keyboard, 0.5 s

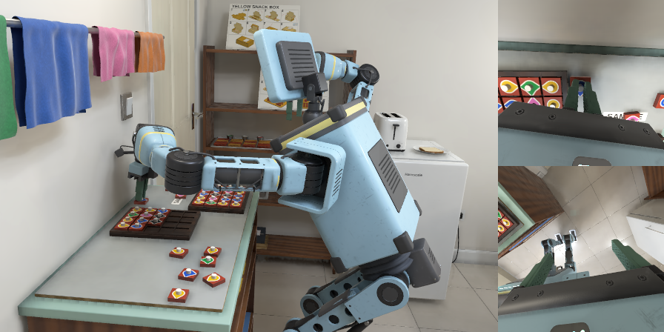R 194 260 1731, 0 100 0, 43 0 90, 110. L -340 476 1310, -17 98 5, 28 0 96, 10. Base. Camera 1392, 1 27 96, 100 -3 0

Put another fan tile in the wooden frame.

L> d45 r15 s116 q1 x10
